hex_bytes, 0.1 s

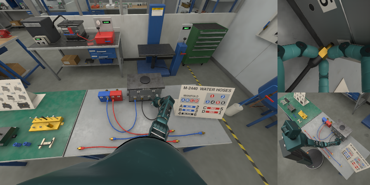R 176 769 528, 3 69 72, 82 -43 38, 18, tips 0 -19 136, 14 8 136, -15 8 137. Base. Camera 819, 0 78 63, 100 0 0

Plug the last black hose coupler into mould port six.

80980580C800800800FB18008008007EA7F47EF80B7F47ED800800800
